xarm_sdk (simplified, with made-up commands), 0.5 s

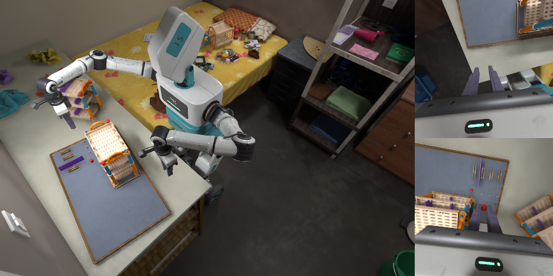R 562 -329 262, 1 -1 -100, -16 -99 0, 16. L 379 220 262, 0 0 -100, -15 -99 0, 27. Base. Camera 650 701 1218, -44 -41 -80, -70 71 3
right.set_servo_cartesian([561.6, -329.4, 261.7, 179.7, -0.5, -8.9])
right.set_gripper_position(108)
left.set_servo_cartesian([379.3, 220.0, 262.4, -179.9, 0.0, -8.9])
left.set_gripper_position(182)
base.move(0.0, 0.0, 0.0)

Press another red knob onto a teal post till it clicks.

right.set_servo_cartesian([522.0, -260.2, 284.6, 180.0, 0.0, -9.0])
right.set_gripper_position(0)
left.set_servo_cartesian([379.5, 220.2, 262.2, -179.9, -0.1, -8.9])
base.move(-0.1, 0.0, 0.0)
